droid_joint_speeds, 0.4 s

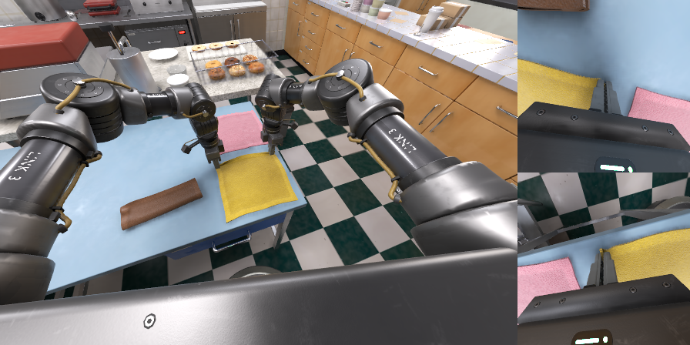R joints 93 -1 -127 51 -64 26 44, 636 -114 855, -4 -1 -100, -97 -22 4, 3. L joints 92 9 -114 71 -69 12 76, 583 123 855, -5 -1 -100, 97 22 -5, 3. Torso joints 735. Base. Head -6 54. Camera 122 -7 1421, 58 -6 -81, -10 -100 0

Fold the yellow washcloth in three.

[0.15, 0.17, 0.18, 0.42, -0.05, -0.23, 0.17, 1.00, 0.11, 0.08, 0.10, 0.33, -0.08, -0.17, 0.24, 1.00, 0.000, 0.000, 0.000, 0.000, 0.00, 0.00]
